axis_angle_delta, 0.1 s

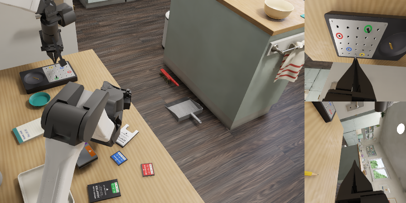R 451 100 93, 60 80 -6, 5 3 100, 0. L 373 365 52, 7 37 -93, -97 25 3, 2. Camera 85 -563 736, 48 54 -69, 79 -60 9

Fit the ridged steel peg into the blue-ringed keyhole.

right position: 0.0 0.0 0.0; rotation: -0.59 0.61 0.53 0.1
left position: 0.0 0.0 -0.5; rotation: -0.31 0.95 0.00 0.7; gripper: 0.0
